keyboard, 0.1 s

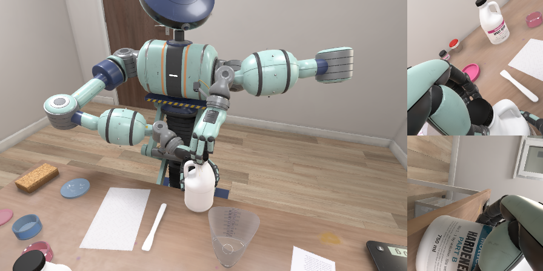R 11 523 538, 20 50 -84, 97 0 24, 84, tips 15 -4 125, 21 95 126, 4 97 125, -12 96 121. L 14 396 527, -1 100 -1, 36 1 93, 34, tips 16 -23 124, 24 -73 125, 6 -71 125, -10 -44 55. Camera 1348, 3 53 85, 100 -5 0

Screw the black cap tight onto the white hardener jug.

R> x15 L> a1 e7 x15
